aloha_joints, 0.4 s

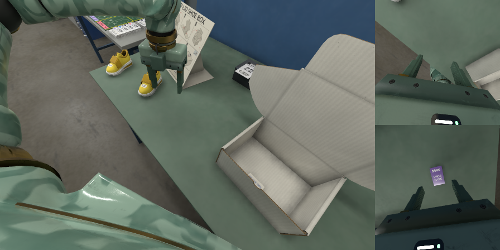R joints 112 66 -111 58 123 -90 44, 539 -606 147, 14 -7 -99, -44 -90 0, 69. L joints 119 51 -104 112 138 -107 101, 451 237 201, -6 0 -100, 15 -99 0, 71. Torso joints 279. Base. Head 25 55. Camera 155 31 503, 52 24 -82, 42 -91 0
[2.069, 0.899, -1.810, 1.951, 2.412, -1.870, 1.764, 0.64, 1.953, 1.154, -1.942, 1.014, 2.150, -1.566, 0.762, 0.63, 0.279, 0.000, 0.000, 0.000, 0.436, 0.960]

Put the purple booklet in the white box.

[2.069, 0.898, -1.810, 1.950, 2.412, -1.870, 1.764, 0.65, 1.716, 1.049, -1.907, 0.830, 2.200, -1.425, 0.620, 0.63, 0.278, 0.000, 0.000, 0.000, 0.435, 0.960]
